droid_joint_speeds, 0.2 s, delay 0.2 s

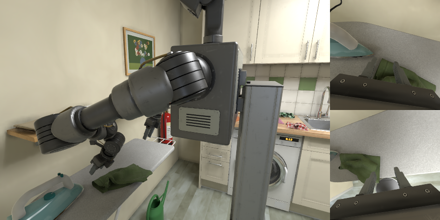R joints 94 34 -123 129 -53 -36 -6, 448 -197 1058, 34 15 -93, 5 -99 -14, 51. L joints 66 19 -100 99 -61 -62 -23, 555 104 980, 63 -1 -78, -1 -100 0, 47. Torso joints 943. Base. Camera -75 643 1451, 42 -88 -23, -90 -43 -1

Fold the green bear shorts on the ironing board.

[-0.09, 0.39, 0.07, -0.05, 0.31, 0.14, -0.61, 0.54, 0.03, -0.03, 0.15, -0.33, -0.14, 0.67, -0.16, 0.57, 0.000, 0.000, 0.000, 0.00]
